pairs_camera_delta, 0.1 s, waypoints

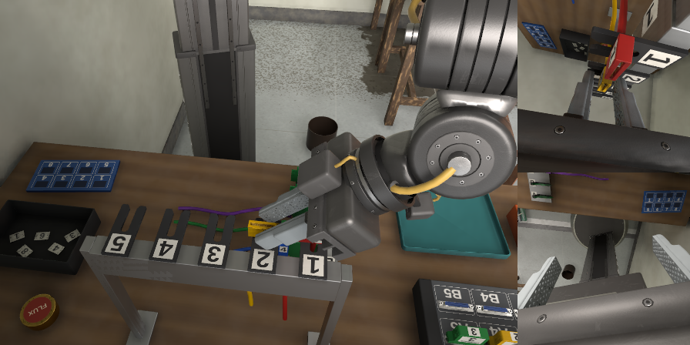R -145 -317 492, 0 67 74, -98 16 -14, 110. L 13 59 435, -70 40 59, -13 74 -66, 24. Camera 660, 0 -67 -74

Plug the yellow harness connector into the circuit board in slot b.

R: position x=+0 y=+0 z=+0 rotation rx=+0.0 ry=+0.1 rz=+0.0 | L: position x=+0 y=+0 z=+0 rotation rx=+0.0 ry=+0.1 rz=+0.0 grip=-24
